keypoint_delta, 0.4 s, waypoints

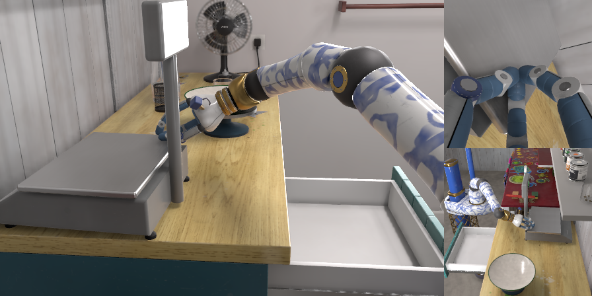R -140 316 964, -89 45 0, -22 -45 87, 0, tips 0 -6 147, 7 4 148, -5 1 147. Camera 438, -1 34 94, 100 2 0

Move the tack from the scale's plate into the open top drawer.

R564479476525538517524536526t500505497i490494494m508497496
